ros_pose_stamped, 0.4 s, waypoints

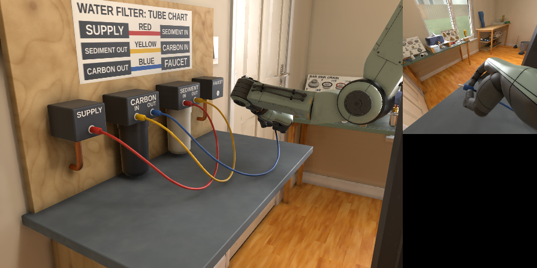R -88 -522 941, -48 -48 -74, -73 68 3, 1, tips 22 41 128, 25 69 130, 8 53 76, -13 50 68. Base. Camera 853 164 1251, -63 -73 -29, -76 65 0
pose: {position: {x: -0.0879, y: -0.5218, z: 0.9409}, orientation: {x: 0.378, y: -0.852, z: 0.130, w: 0.338}}
gripper: {position: 0.0013}
thumb: {thumb_x: 0.0220, thumb_y: 0.0406, thumb_z: 0.1278}
index: {index_x: 0.0250, index_y: 0.0688, index_z: 0.1302}
middle: {middle_x: 0.0078, middle_y: 0.0532, middle_z: 0.0763}
ring: {ring_x: -0.0134, ring_y: 0.0505, ring_z: 0.0683}
base: {forward: 0.0000, left: 0.0000, turn_left: 0.000}

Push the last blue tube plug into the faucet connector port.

pose: {position: {x: -0.0530, y: -0.5772, z: 0.9839}, orientation: {x: 0.491, y: -0.766, z: 0.172, w: 0.378}}
gripper: {position: 0.0000}
thumb: {thumb_x: 0.0250, thumb_y: 0.0545, thumb_z: 0.1207}
index: {index_x: 0.0274, index_y: 0.0557, index_z: 0.1221}
middle: {middle_x: 0.0078, middle_y: 0.0534, middle_z: 0.0759}
ring: {ring_x: -0.0134, ring_y: 0.0506, ring_z: 0.0679}
base: {forward: -0.0001, left: 0.0000, turn_left: 0.000}
